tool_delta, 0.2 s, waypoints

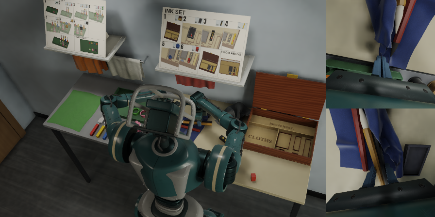R -7 1478 1167, 1 100 3, 22 -3 97, 28. L -204 1495 1231, 0 100 -1, -40 -1 -92, 2. Base. Camera 1512, -11 75 65, 99 15 0

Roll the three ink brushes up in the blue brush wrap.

R488489495501500501494 L500500500500500500502 B500500500
